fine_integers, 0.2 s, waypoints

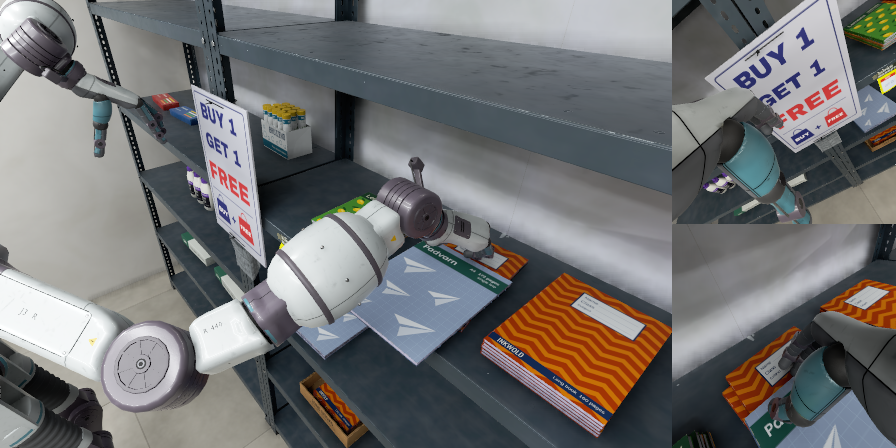R 856 -683 1250, 47 43 -77, 60 -79 -7, 45, tips 21 25 153, 30 91 154, 6 91 154. L 416 -37 1391, 0 0 -100, -100 0 0, 119, tips 21 14 152, 30 -130 154, 6 -130 154. Camera 220 -1048 1745, 54 65 -54, 77 -64 0
85575,-68292,125004,-25877,-8349,-8850,4515,2139,2542,15320,2966,9096,15441,599,9098,15417,41565,-3664,139098,22206,-22207,0,11900,2147,1364,15191,2990,-12961,15359,581,-13015,15447

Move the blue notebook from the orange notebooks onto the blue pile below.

85442,-68368,124799,-25854,-8281,-8764,4466,2112,2483,15314,2963,9099,15439,508,8916,15395,41552,-3679,139116,22213,-22208,4,11900,2147,1364,15191,2990,-12961,15359,581,-13015,15447
